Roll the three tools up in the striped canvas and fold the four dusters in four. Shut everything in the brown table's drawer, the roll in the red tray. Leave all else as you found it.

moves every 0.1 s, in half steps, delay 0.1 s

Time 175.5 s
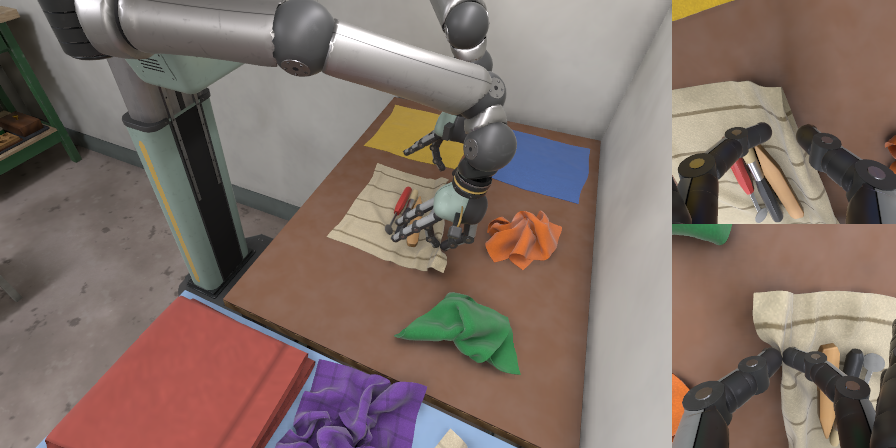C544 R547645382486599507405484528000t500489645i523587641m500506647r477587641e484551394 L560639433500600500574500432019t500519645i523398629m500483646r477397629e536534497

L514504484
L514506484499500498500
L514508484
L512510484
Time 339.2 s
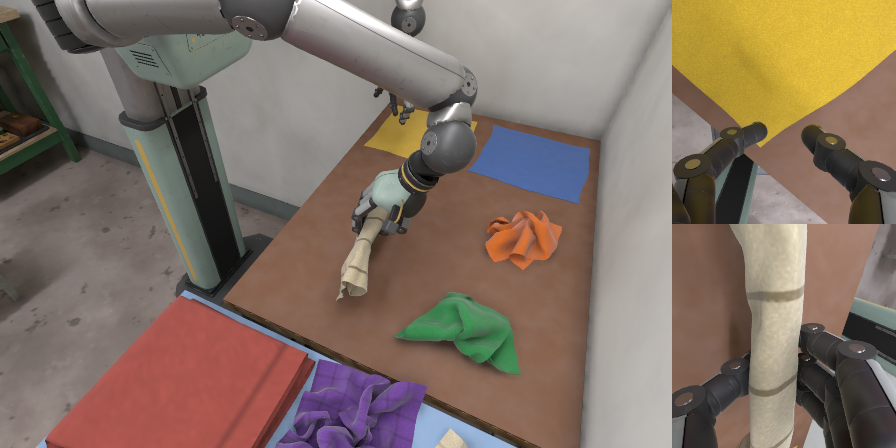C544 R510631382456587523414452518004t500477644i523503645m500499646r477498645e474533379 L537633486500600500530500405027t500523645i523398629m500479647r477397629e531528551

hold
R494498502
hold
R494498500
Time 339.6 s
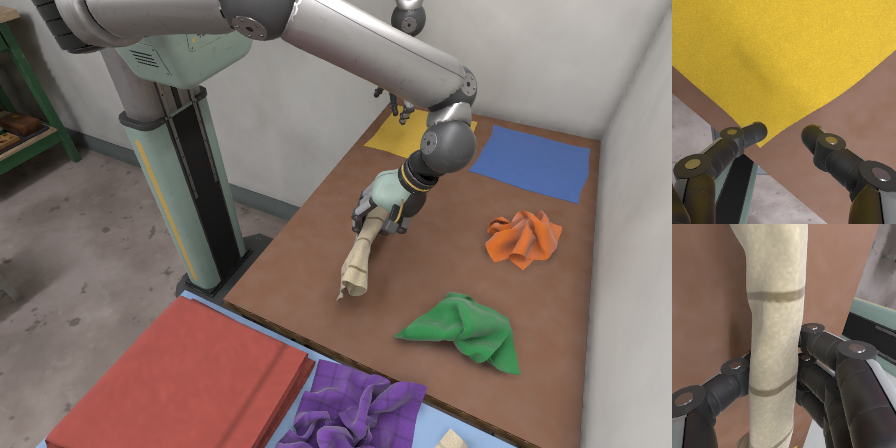C544 R510631382456587523414452518004t500477644i523503645m500499646r477497645e474533379 L537633486500600500530500405027t500523645i523398629m500479647r477397629e531528551

hold
hold
hold
hold
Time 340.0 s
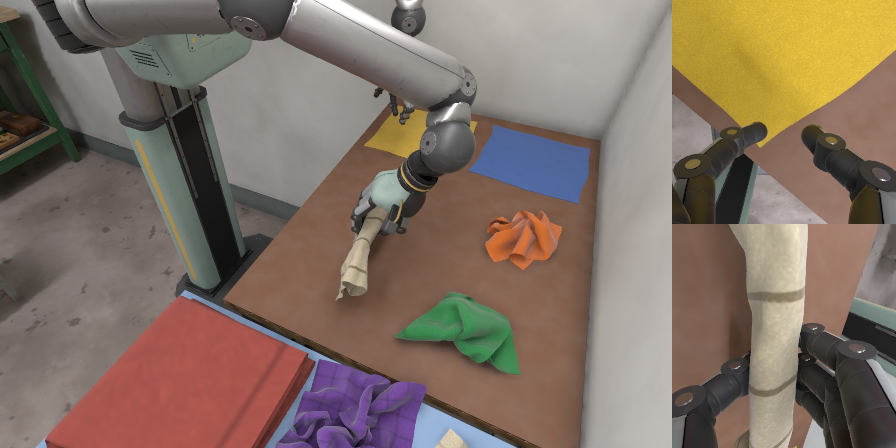C544 R510631382456587523414452518004t500477644i523503645m500499646r477497645e474533379 L537633486500600500530500405027t500523645i523398629m500479647r477397629e531528551

hold
hold
hold
hold
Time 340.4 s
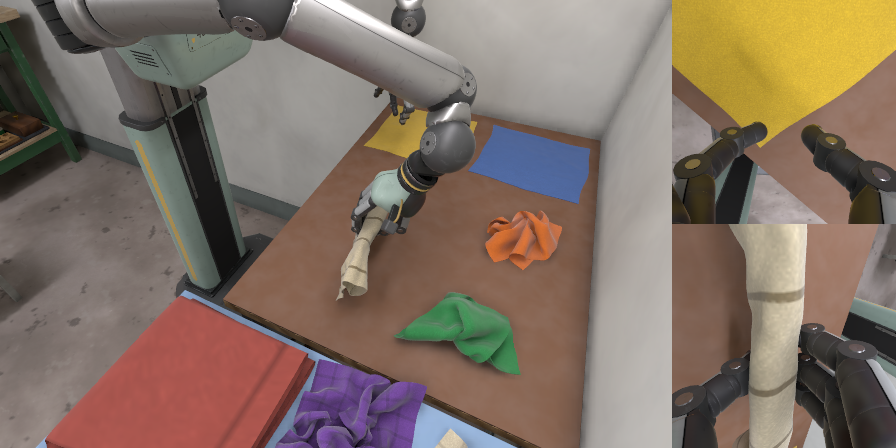C544 R510631382456587523414452518004t500477644i523503645m500499646r477497645e474533379 L537633486500600500530500405027t500523645i523398629m500479647r477397629e531528551

hold
Rt500511496
hold
hold
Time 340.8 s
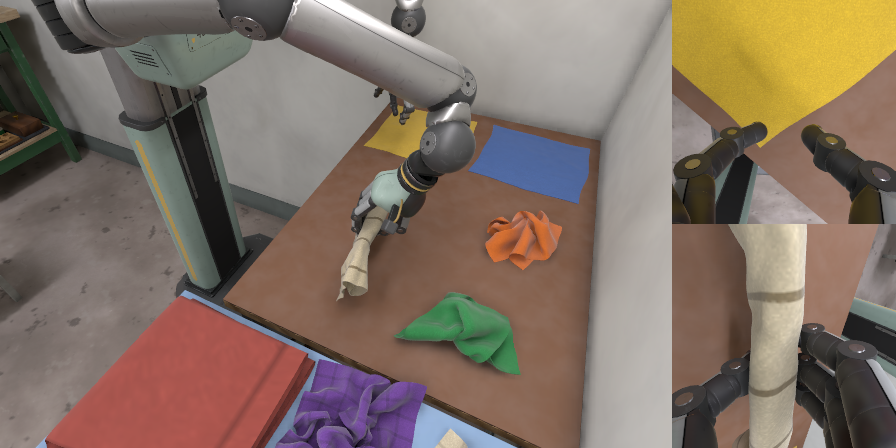C544 R510631382456587523414452518004t500477644i523503645m500499646r477497645e474533379 L537633486500600500530500405027t500523645i523398629m500479647r477397629e531528551

hold
hold
hold
R494502502
R492508502
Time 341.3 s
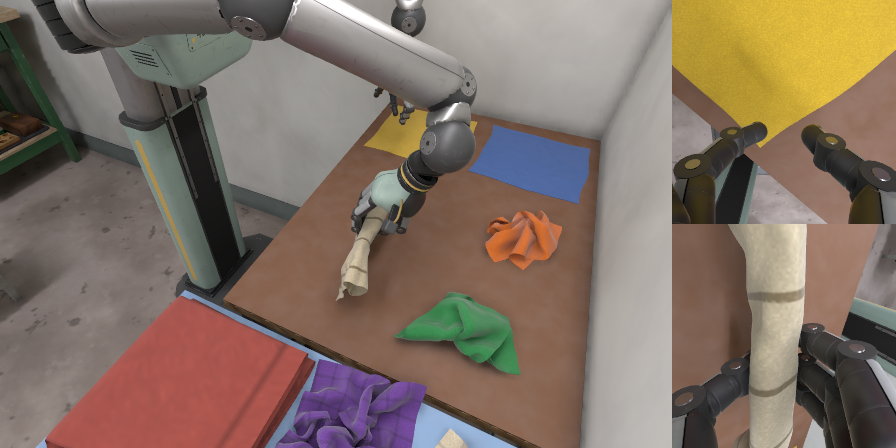C544 R510631382456587523414452518004t500477644i523503645m500499646r477497645e474533379 L537633486500600500530500405027t500523645i523398629m500479647r477397629e531528551

R488512503
R485512506
R481512507
R479510507
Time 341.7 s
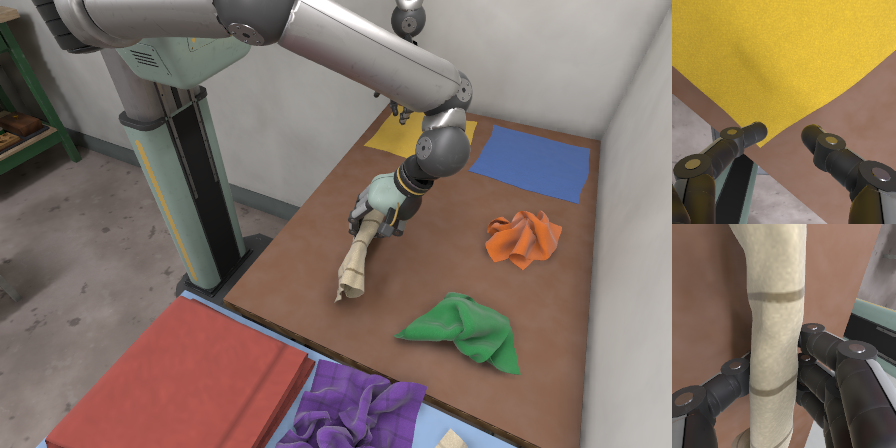C544 R509634383456587523414452518004t500477644i523503645m500499646r477498645e473534377 L537634486500600500530500405027t500523645i523398629m500479647r477397629e531528551

R480508509
R480506509
R480508509
R480508509
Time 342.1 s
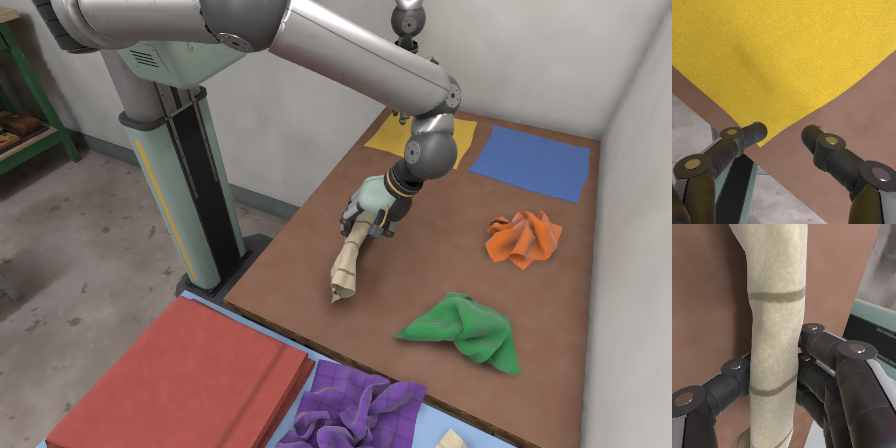C544 R505636385456587523414452518004t500477644i523503645m500499646r477498645e470534372 L537633486500600500530500405027t500523645i523398629m500479647r477397629e531528551

R480508509
R482508509
R482510509
R481510507
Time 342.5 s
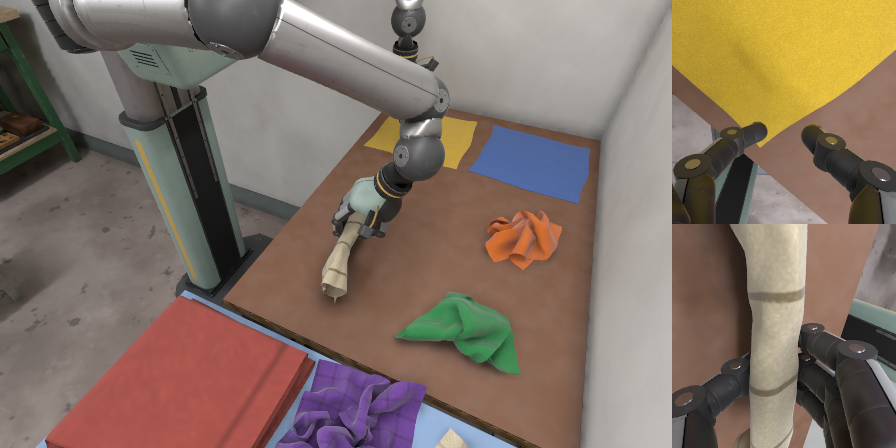C544 R501638387456587523414452518004t500477644i523503645m500499646r477498645e468535369 L537633486500600500530500405027t500523645i523398629m500479647r477397629e531528551

R483512506
R482512509
R482512509
R483510506
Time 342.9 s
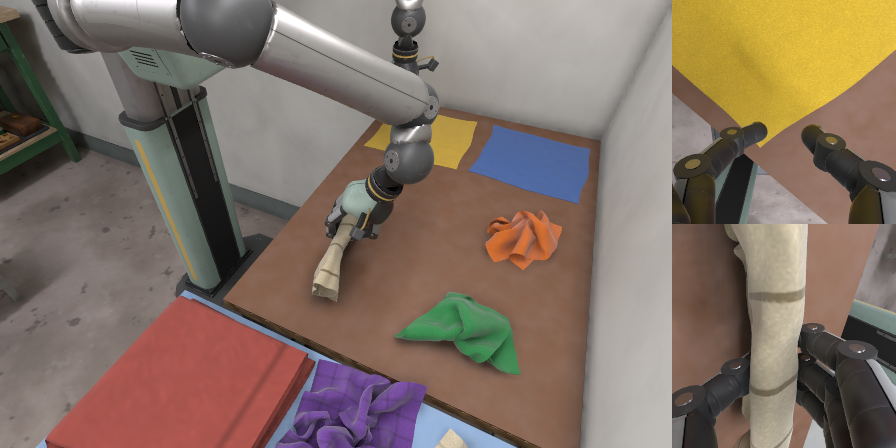C544 R498641388456587523414452518004t500477644i523503645m500499646r477498645e466536366 L537633486500600500530500405027t500523645i523398629m500479647r477397629e531528551

R483510506
R484512508
R484512508
R483512506
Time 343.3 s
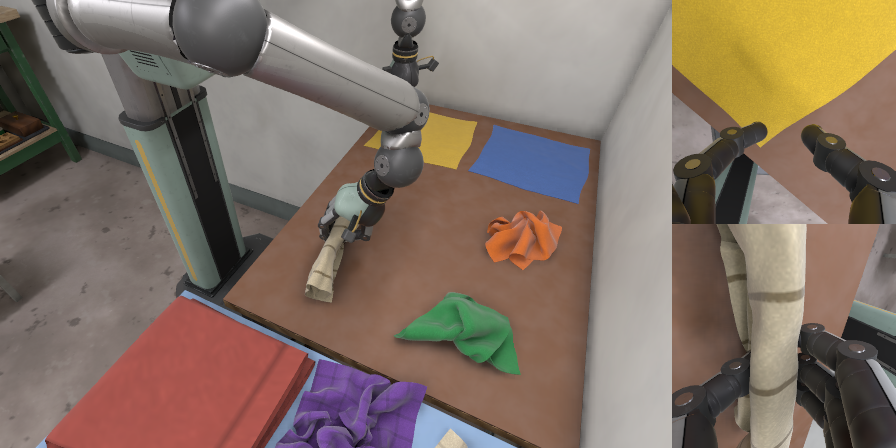C544 R495644390456587523414452518004t500477644i523503645m500499646r477498645e464538364 L537633486500600500530500405027t500523645i523398629m500479647r477397629e531528551

R483512506
R484510508
R485508506
R488506503
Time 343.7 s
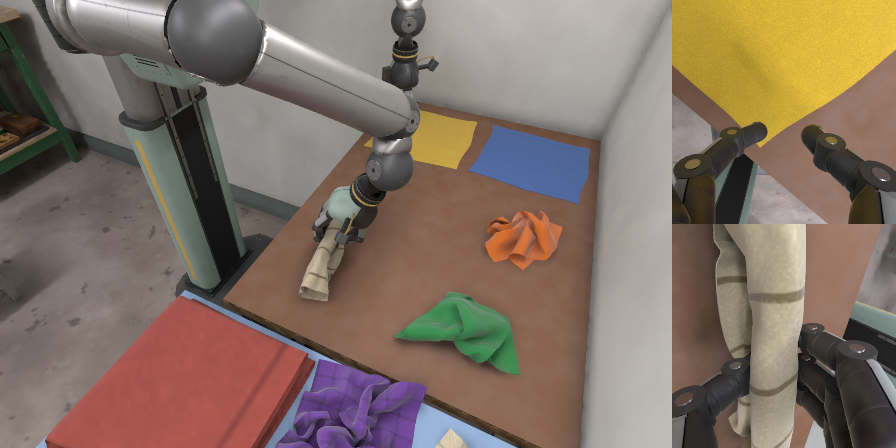C544 R492647391456587523414452518004t500477644i523503644m500499646r477498645e463540362 L537633486500600500530500405027t500523645i523398629m500479647r477397629e531528551

R492502502
hold
hold
R498498501502500499500
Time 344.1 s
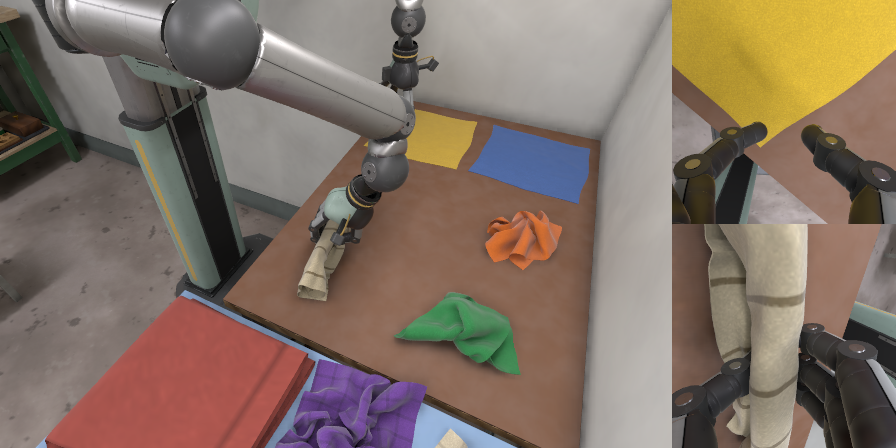C544 R490648392456587522414452518004t500477644i523502644m500499646r477498645e462540361 L537633486500600500530500405027t500523645i523398629m500479647r477397629e531528551

hold
hold
hold
hold
R498500501
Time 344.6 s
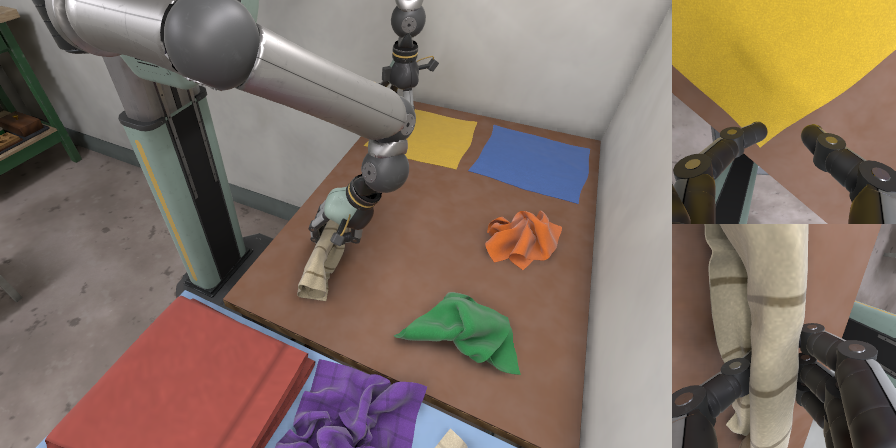C544 R490648392456587523414452518004t500477644i523502644m500499646r477498645e462540361 L537633486500600500530500405027t500523645i523398629m500479647r477397629e531528551

R498502501
R496502501
R496504501
R496504501
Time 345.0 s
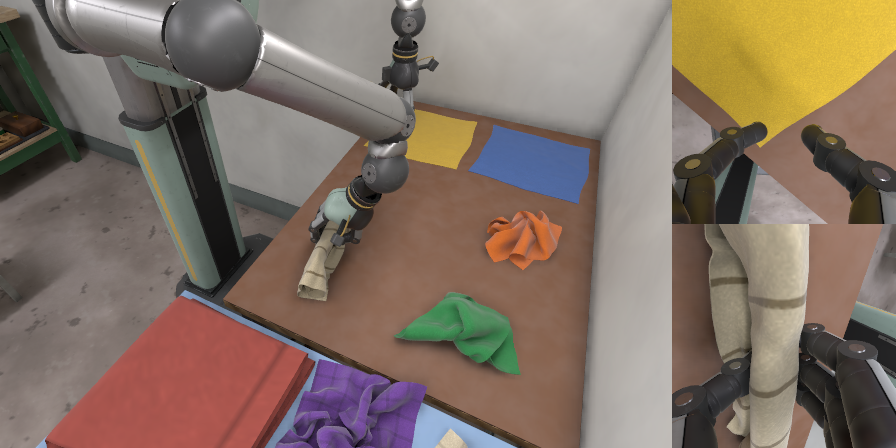C544 R490648392456587523414452518004t500477644i523503644m500499646r477498645e463541361 L537633486500600500530500405027t500523645i523398629m500479647r477397629e531528551

R494504502502498499500
R494504502
R496504501
R498498501
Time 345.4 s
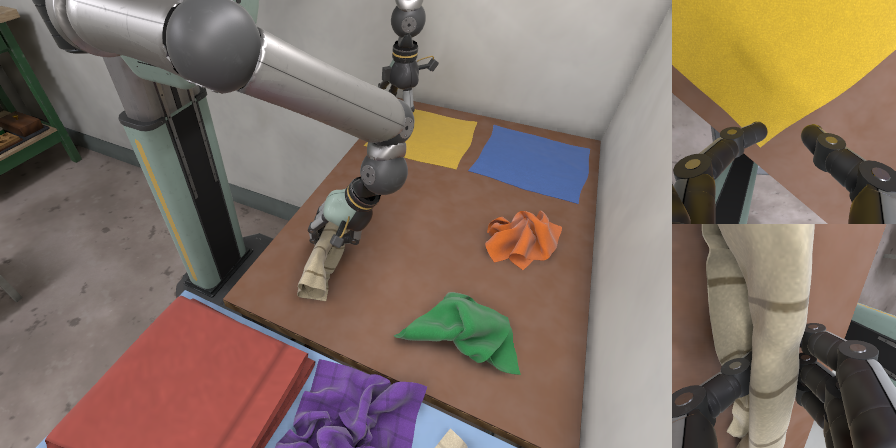C544 R490649392456587523414452517004t500477644i523503644m500499646r477498645e463541361 L537633486500600500530500405027t500523645i523398629m500479647r477397629e531528551

hold
hold
hold
hold
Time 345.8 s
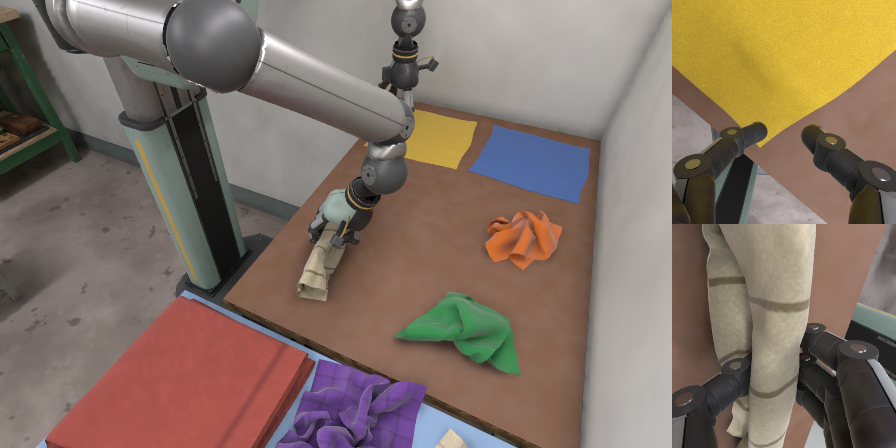C544 R490649392456587523414452517004t500477644i523503644m500499646r477498645e463541361 L537634486500600500530500405027t500523645i523398629m500479647r477397629e531528551

hold
hold
hold
hold
hold
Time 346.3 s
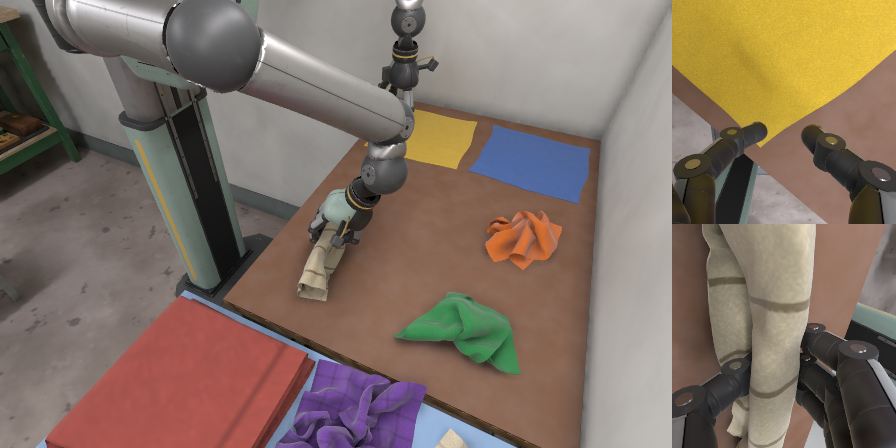C544 R490649392456587523414452517004t500477644i523503645m500499646r477498645e463541361 L537633486500600500530500405027t500523645i523398629m500479647r477397629e531528551

hold
hold
hold
hold
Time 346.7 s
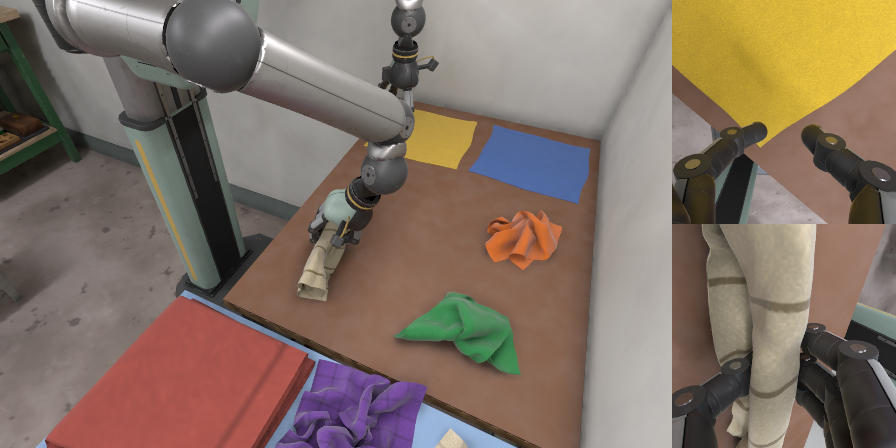C544 R490649392456587523414452517004t500477644i523503645m500499646r477498645e463541361 L537633486500600500530500405027t500523645i523398629m500479647r477397629e531528551

hold
hold
hold
R499498498
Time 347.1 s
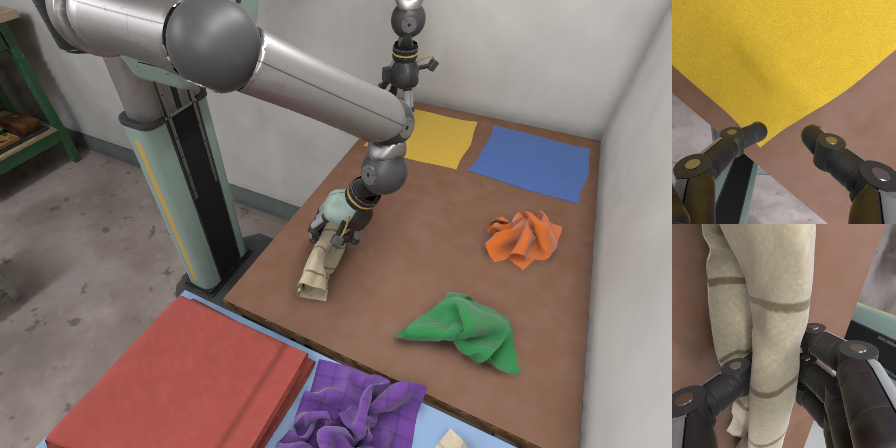C544 R490649392456587523414452517004t500477644i523503645m500499646r477498645e463541361 L537633486500600500530500405027t500523645i523398629m500479647r477397629e531528551

Rt500505498i500503501m500502499r500503500
R501498498t500493501i500521503m500521502r500522503
Rt500482501i500532502m500533501r500534502
R500498500t500479501i500527501m500536500r500536500
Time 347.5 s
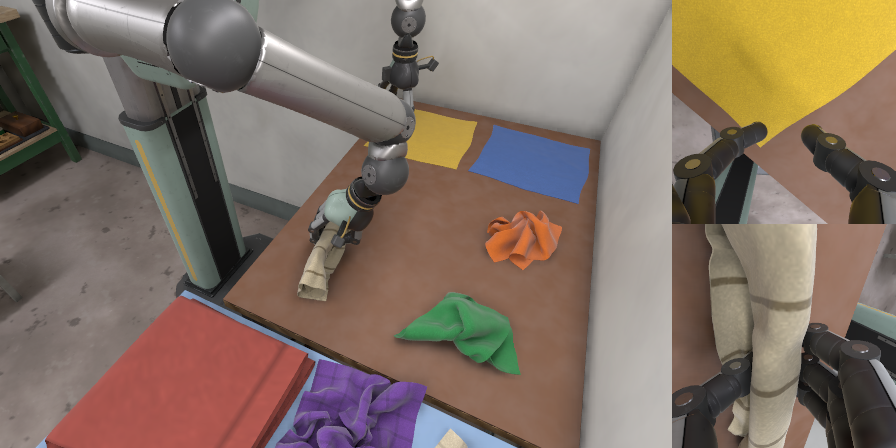C544 R491649392456587523414452517008t500478643i523508646m500503646r477503646e463541361 L537633486500600500530500405027t500523645i523398629m500479647r477397629e531528551

R500496500t500482500i500522499m500525499r500525499
R501496498500502500500t500489500m500515499r500516499
Rt500491501
R501500498t500493501r500504500
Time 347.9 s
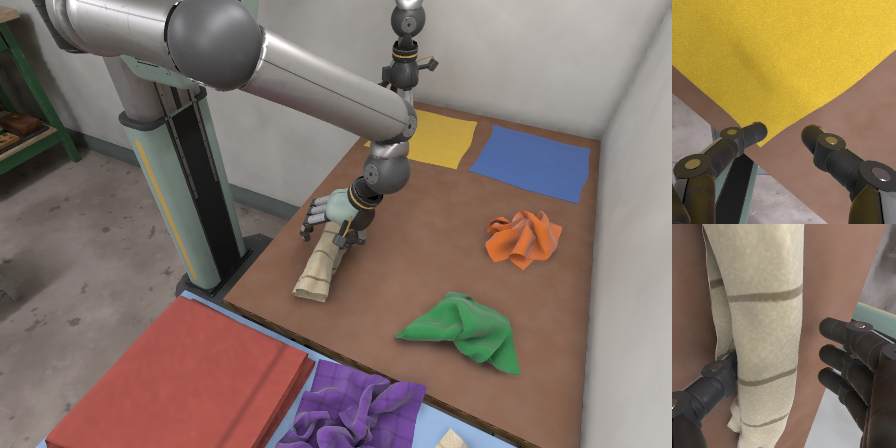C544 R491648392456587524414452517059t500460644i523538647m500538647r477537647e463541361 L537633486500600500530500405027t500523645i523398629m500479647r477397629e531528551

R501500498t500493501
R501500498
Rt500493500
R501500498t500493500
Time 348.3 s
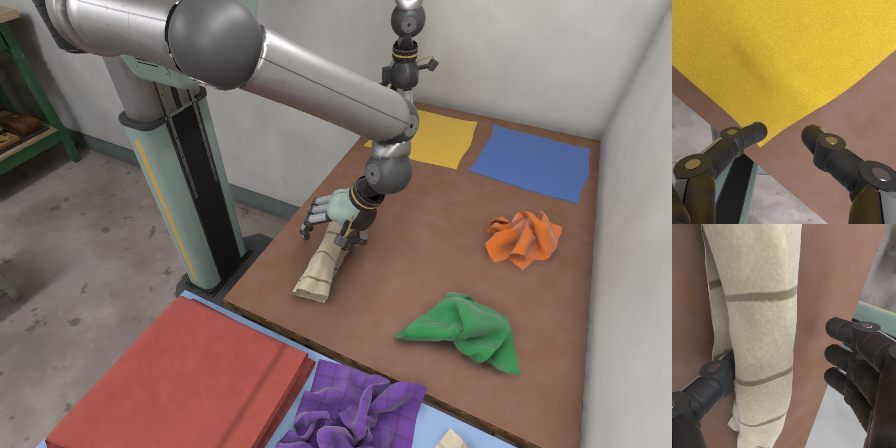C544 R492648392456587524414452517064t500459645i523540646m500540647r477541647e463541362 L537633486500600500530500405027t500523645i523398629m500479647r477397629e531528551

hold
R499500498
R499500498
R501500498
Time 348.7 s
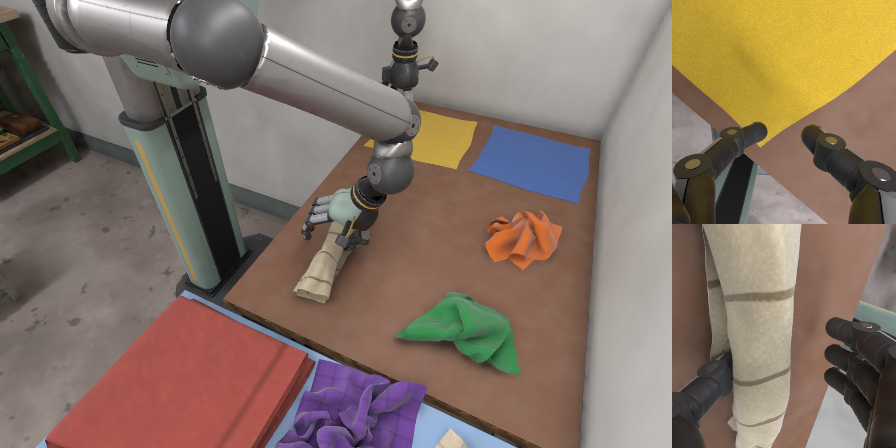C544 R493648391456587524414452517066t500457645i523540646m500540647r477541647e464541362 L537633486500600500530500405027t500523645i523398629m500479647r477397629e531528551

R501500498
R501500498
hold
hold
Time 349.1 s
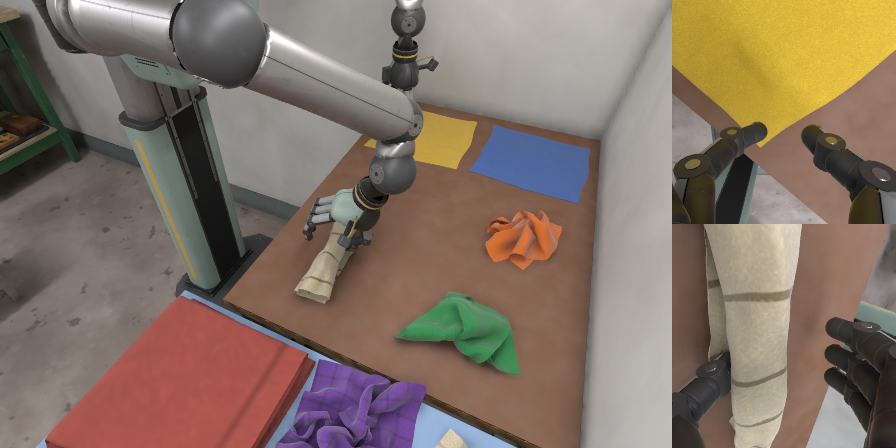C544 R494648391456587524414452517067t500456645i523540646m500540647r477541647e464541363 L537633486500600500530500405027t500523645i523398629m500479647r477397629e531528551

R498500501t500497501
hold
hold
Rt500498500
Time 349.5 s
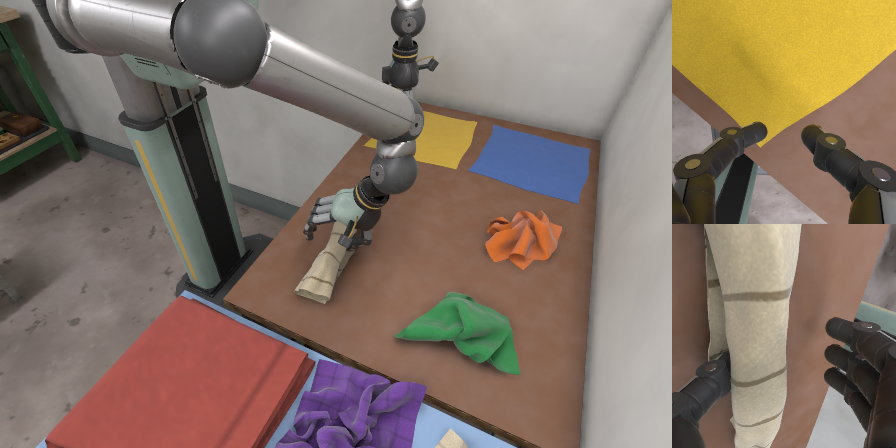C544 R494647391456587524414452517067t500456645i523540646m500540647r477541647e464541363 L537633486500600500530500405027t500523645i523398629m500479647r477397629e531528551

hold
R498498499498500501500t500498500
R501494498498500499500t500498500
R505490497497500495500t500499500
R507486496496500491500t500501500
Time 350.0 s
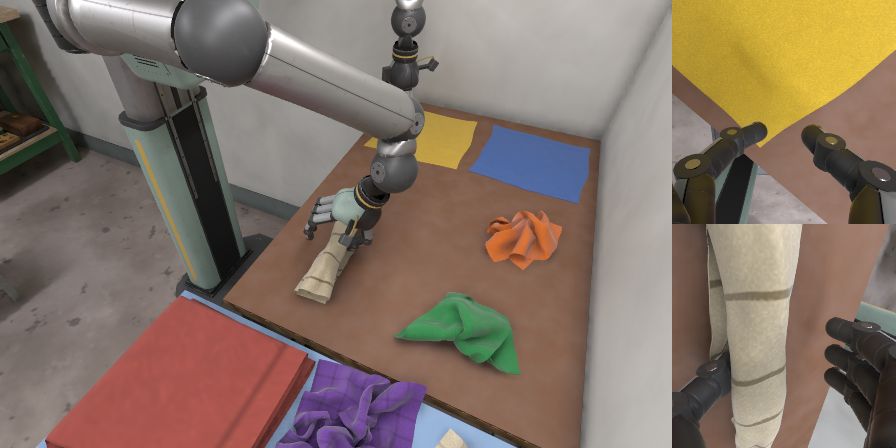C544 R494647391456587523414452518068t500455645i523540646m500540647r477541647e464540363 L537634486500600500530500405027t500523645i523398629m500479647r477397629e531528551

R505482497495500489500t500502500
R501482498495500489500
R502482499496500491500t500502500
R502482499494502491500
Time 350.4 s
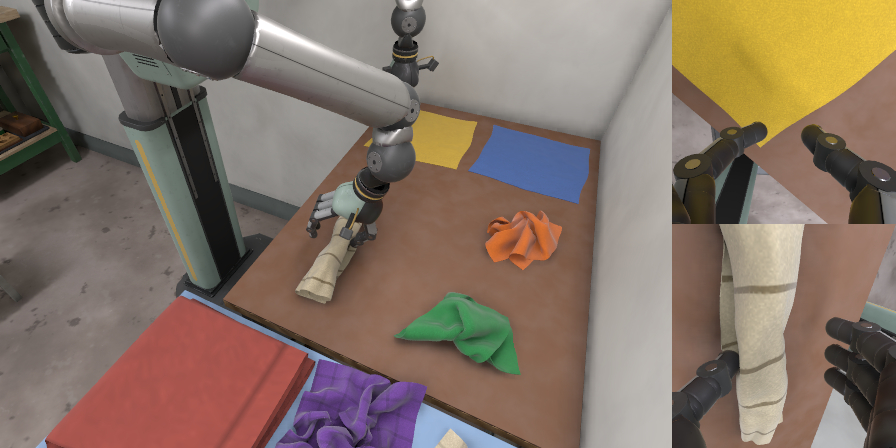C544 R496644390463591519411460519067t500456645i523540646m500540647r477541647e461537360 L537633486500600500530500405027t500523645i523398629m500479647r477397629e531528551

R502480499493502489500
R502480499495502489500
R500482500496502491500
R500480500496500491500
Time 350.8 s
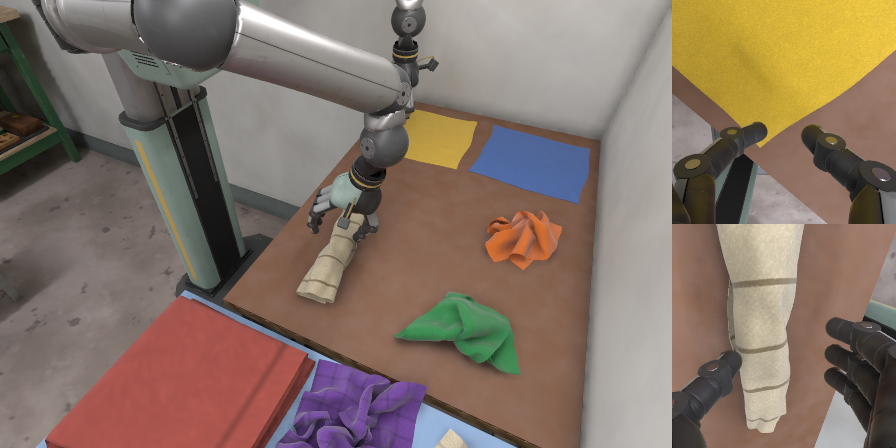C544 R497640390470594516408467522066t500457645i523540646m500540647r477541647e458533357 L537633486500600500530500405027t500523645i523398629m500479647r477397629e531528551

R498480499493500489500
R498480499493502489500
R498480501496502491500
R498480501496502491500
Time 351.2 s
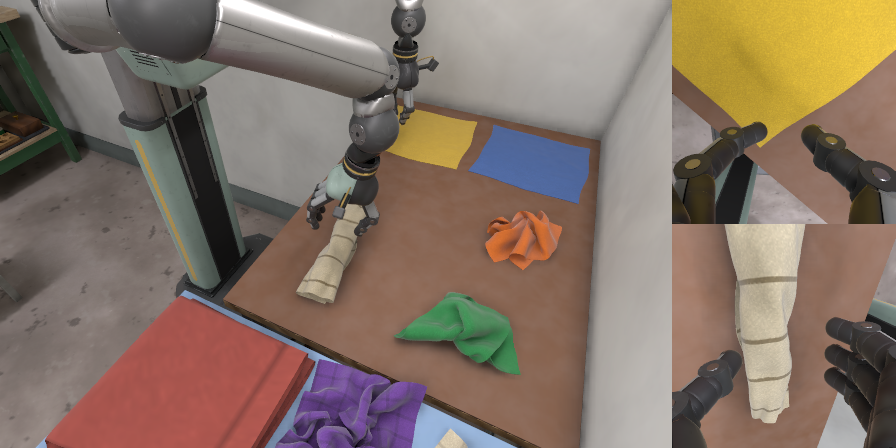C544 R497636390478597512406475524066t500457645i523540646m500540647r477541647e454530354 L537633486500600500530500405027t500523645i523398629m500479647r477397629e531528551

R498484501494500491500
R498488501496500493500
R498490501
hold
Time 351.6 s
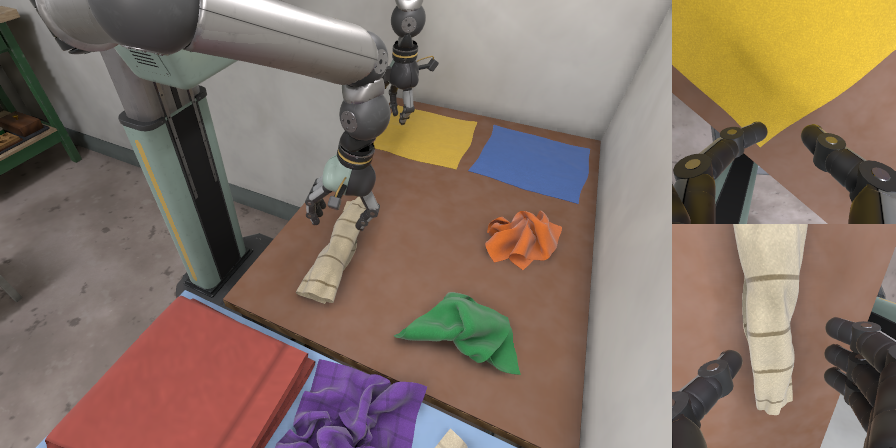C544 R498633390484598509405482526066t500457645i523540646m500540647r477541647e451527353 L537633486500600500530500405027t500523645i523398629m500479647r477397629e531528551

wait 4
R498500501
hold
hold
hold
Rt500498500i500505501m500503500r500505501
Rt500490502i500521501m500511502r500518501
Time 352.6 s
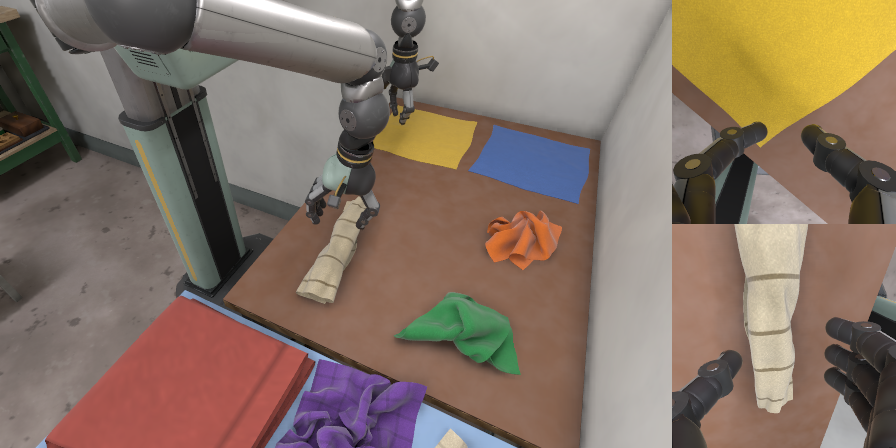C544 R498632390484598509405482526066t500457645i523540646m500540647r477541647e451527353 L537633486500600500530500405027t500523645i523398629m500479647r477397629e531528551

Rt500478502i500539497m500523502r500538497
Rt500473500i500547489m500529500r500553484
Rt500476498i500538486m500523498r500538487
Rt500484497i500523488r500521489
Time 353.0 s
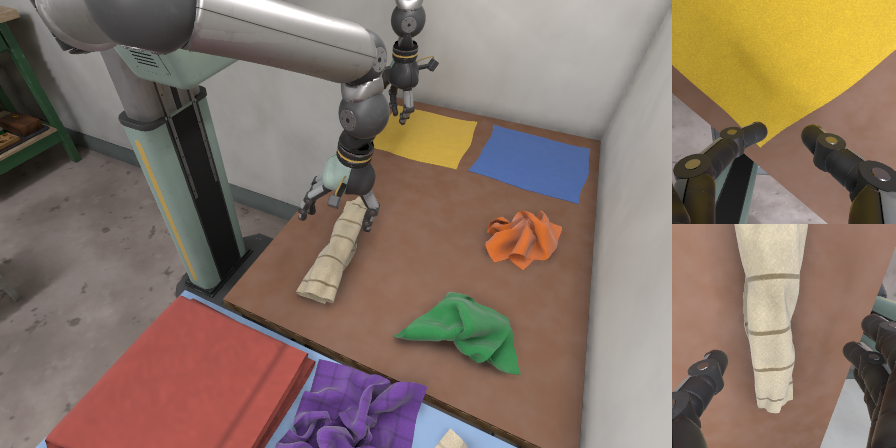C544 R498632390484598509405482526103t500440648i523575645m500561649r477575645e451527353 L537633486500600500530500405027t500523645i523398629m500479647r477397629e531528551

Rt500491498i500512492r500511492
Rt500496499i500508493
Rt500499500r500507494
R497498505498504499500t500504500m500497500r500504496 L501498496500502500500
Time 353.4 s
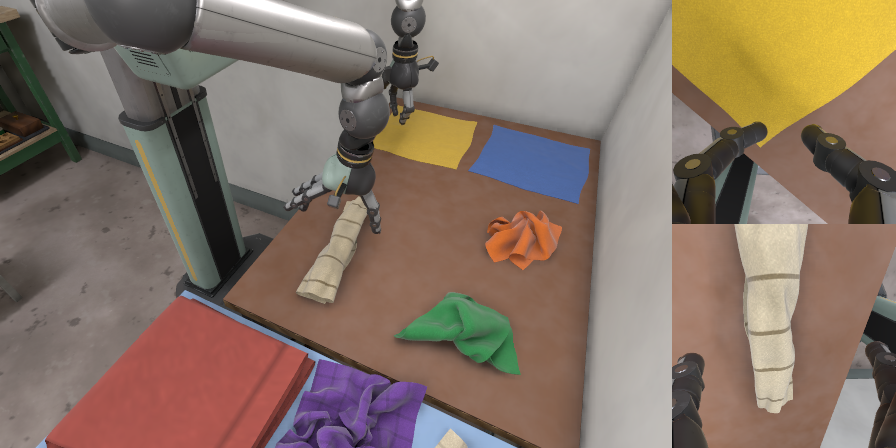C544 R498632390484598509405482526126t500424645i523599632m500573647r477598633e451527353 L537633486500600500530500405027t500523645i523398629m500479647r477397629e531528551

R497498511498512499500t500508500m500493500 L506498490500506500500
R493498520498520499500t500511500m500490500 L510498483500510500500
R491500527496528499500t500511499m500489499 L514498476500514500500
R490500532493532498500t500509499m500489499 L518498473500516500500
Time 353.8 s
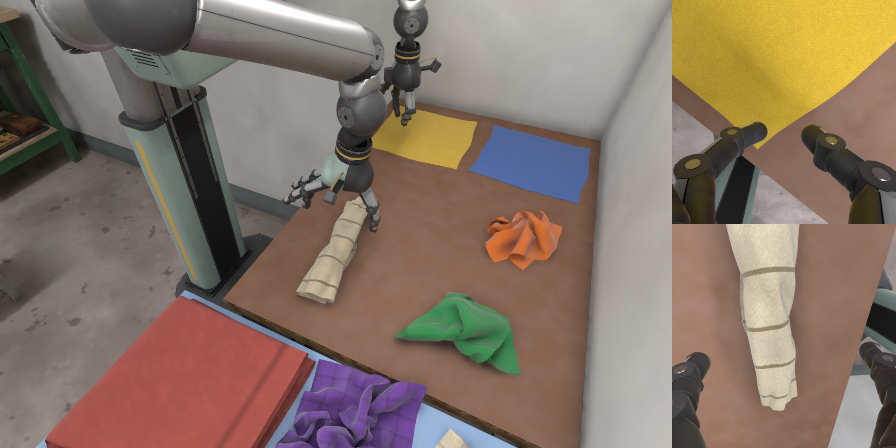C544 R497632392486599508407484534117t500431645i523602629m500566647r477602629e451527352 L539633484500600500526500404027t500523645i523398629m500479647r477397629e532528549

R488500534493532498500t500507500m500489500 L520498472500516500500
R489500536496532499500t500506500m500490500 L518498473499516498500
R491500537496532499500t500506500m500489500e513504509 L518498473499516498500
R491500535495532497500t500507500m500489500 L518498473500516500500
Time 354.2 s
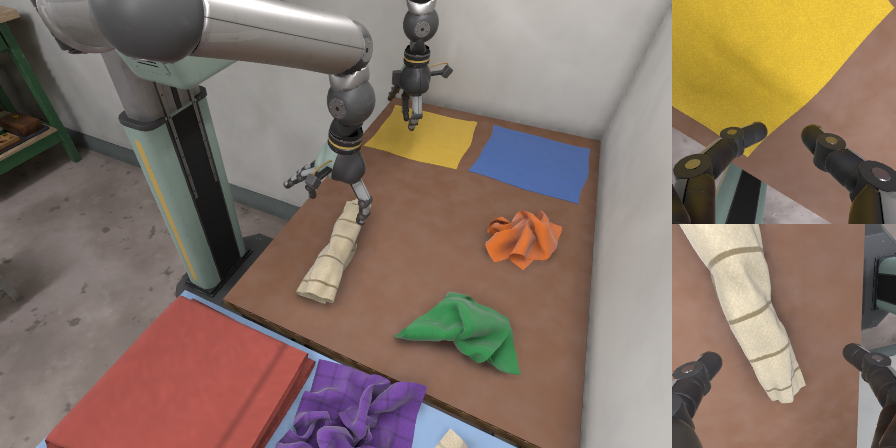C544 R496633399488599507419486556095t500441645i523602629m500553647r477602629e452529353 L543633478500600500514500401027t500523645i523398629m500479647r477397629e534527543

R489500536495534497500t500508500m500488500 L515498471500516500500
R489502538495534497500t500508500m500488500 L515498471500516500500
R489502538493532498500t500509500m500488500 L515498471500516500500
R490500540494532500500t500509500m500488500 L516498473499516498500
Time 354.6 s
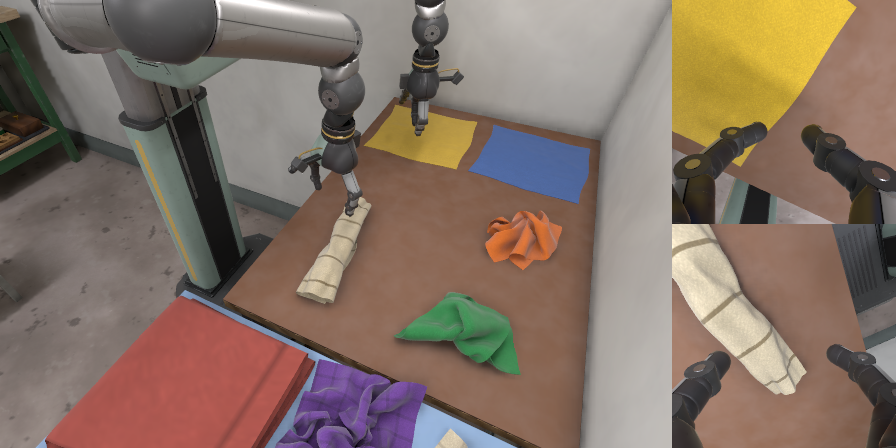C544 R494633407492600506435490576074t500448645i523602629m500540647r477602629e454531354 L547633472500600501502501400027t500523645i523398629m500479647r477397629e535527536

R492500539496532499500t500509500m500488500 L514498474499516498500
R492502539497532497500t500509500m500488500 L512498474500514500500
R490502540497534497500t500509500m500495500 L511498472500514500500
R490502540498532499500t500510500m500495500 L511498472500514500500
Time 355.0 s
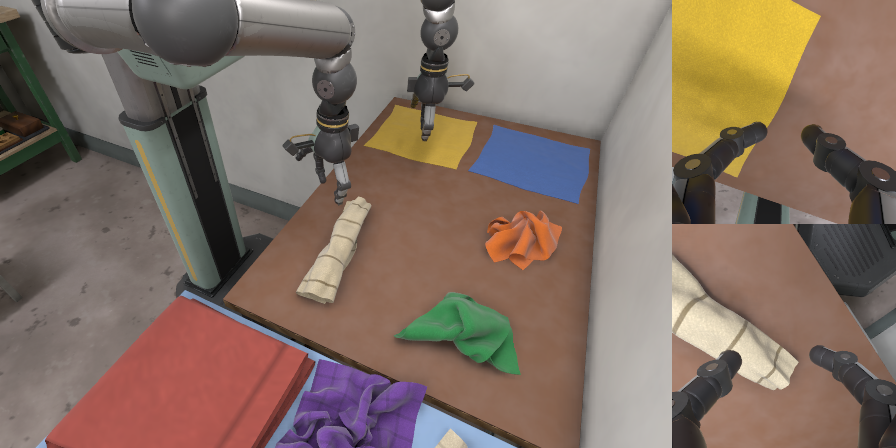C544 R492634416494600504456494590051t500457645i523602629m500526647r477602629e458533358 L551634466500600501490501401027t500523645i523398629m500479647r477397629e536526530

R490502540498532499500t500511500m500497500e523506523 L511500472500514500500
R490504542498532499500t500512499e523506523 L512500474499512498500
R491504544499532498500t500512499e521502526 L512500474499512498500
R491504544499534498500t500504499i500500501m500493498r500499501e525490533 L509500473500514500500e497498464
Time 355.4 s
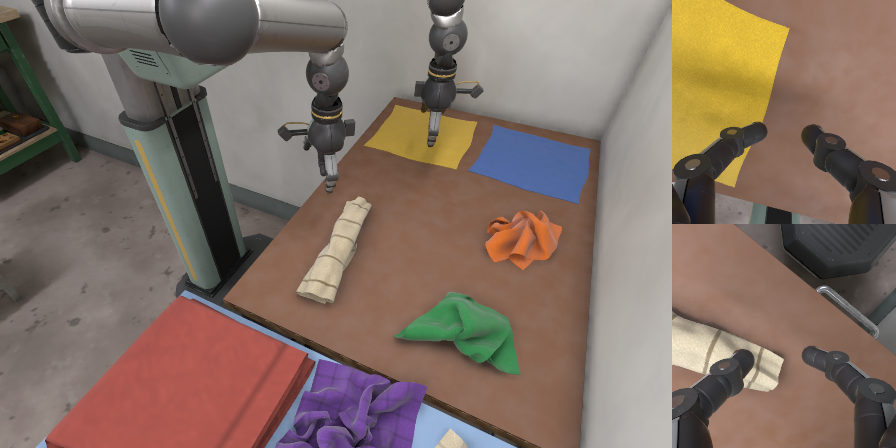C544 R490635425496600503480496598036t500468645i523602629m500522647r477602629e463534363 L554634460500600500480501402027t500523645i523398629m500479647r477397629e536526523

R491504544498534499500t500501500m500499500r500501500e526488535 L509500471500514500500
R491504544498534499500t500502500m500501500 L509500473500512500500
R491506546498532499500t500503499m500498499r500499501 L508502475500512500500
R491506546497532497500t500509498i500497502m500488496r500496503 L509502473499514498500
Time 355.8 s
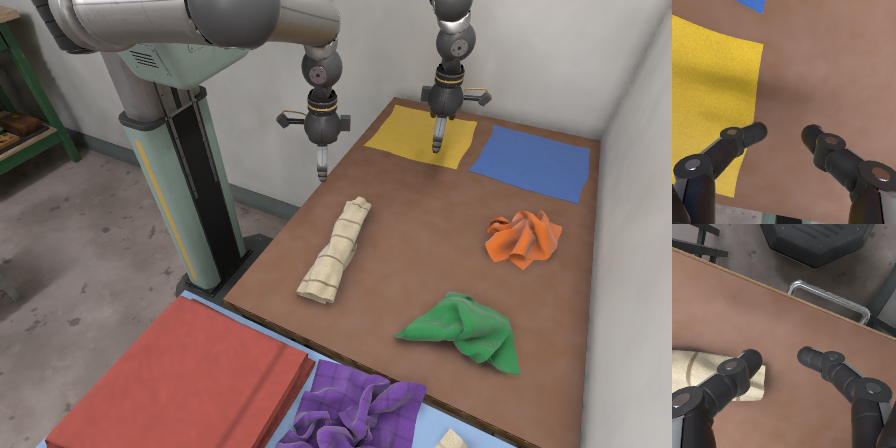C544 R489636435498600502505498600028t500473645i523603629m500519646r477604628e469533371 L557634454500600501470501405027t500523645i523398629m500479647r477397629e536526516

R491506546499532496500t500502500i500500499m500501500r500501499 L508502473500514500500
R492504548499534498500t500502500i500500499m500499500r500502498 L507502471500512500500
R492506548498534499500t500499501i500502498m500508502r500503498e525502547 L507502471499512498500
R492506541498528499500m500505502r500504496e520490544 L504502476499512498500e500516477
